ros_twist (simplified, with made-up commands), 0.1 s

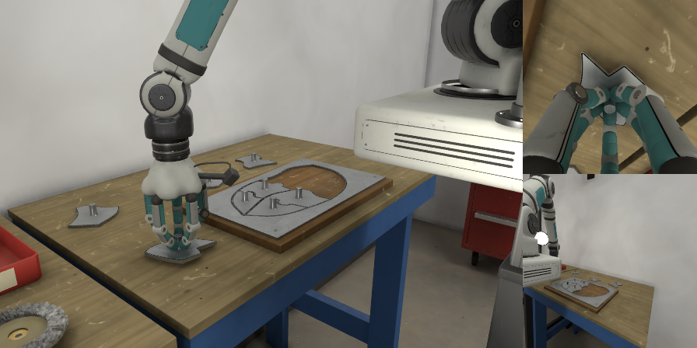R 413 358 28, 0 0 -100, 33 94 0, 12, tips 0 -14 146, 13 -4 147, 8 11 147, -8 11 147, -13 -4 147. Base. Camera -162 757 380, 65 -69 -32, -73 -68 -1

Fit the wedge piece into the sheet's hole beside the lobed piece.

twist: {linear: {x: -0.012, y: -0.081, z: 0.144}, angular: {x: 0.00, y: 0.00, z: 0.26}}
gripper: {position: 0.000}
thumb: {thumb_x: 0.000, thumb_y: 0.023, thumb_z: -0.011}
index: {index_x: -0.028, index_y: 0.009, index_z: -0.026}
middle: {middle_x: -0.022, middle_y: -0.035, middle_z: -0.022}
ring: {ring_x: 0.012, ring_y: -0.033, ring_z: -0.023}
little: {little_x: 0.027, little_y: 0.012, little_z: -0.021}
cmd_vel: {linear: {x: 0.000, y: 0.000}, angular: {z: 0.00}}
